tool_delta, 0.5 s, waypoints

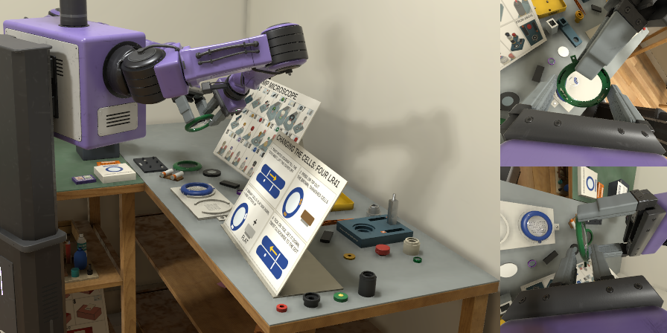R -86 513 1992, -47 71 53, -46 -71 53, 28. L -123 528 2008, 42 74 -52, -49 -30 -82, 90. Base. Camera 742, 1 31 95, 100 -4 0

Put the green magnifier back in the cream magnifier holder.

R501483414511496509500 L500501501500500500490 B500500500
